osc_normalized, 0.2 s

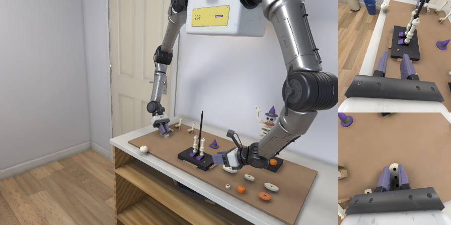R 73 -289 841, 2 79 -61, 100 -2 1, 19. L 99 156 898, 24 -87 -43, -97 -25 -4, 33. Base. Camera 757 718 1366, -54 -78 -32, -83 56 5

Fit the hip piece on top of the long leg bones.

[0.000, 0.000, 0.000, 0.000, 0.000, 0.000, 0.99, 0.048, 0.165, -0.075, 0.207, 0.079, 0.000, 0.31, 0.000, 0.000, 0.000]
